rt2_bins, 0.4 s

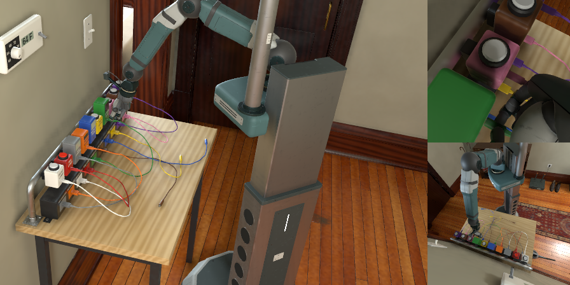R 457 450 128, -25 61 -75, 56 -54 -62, 0, tips 16 37 106, 19 56 108, 7 45 63. Base. Camera -1180 1057 1216, 69 -46 -55, -49 -86 11

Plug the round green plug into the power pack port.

0 130 130 128 128 128 128 255 128 128 127 128 127 127 128 128 128 128 128 128
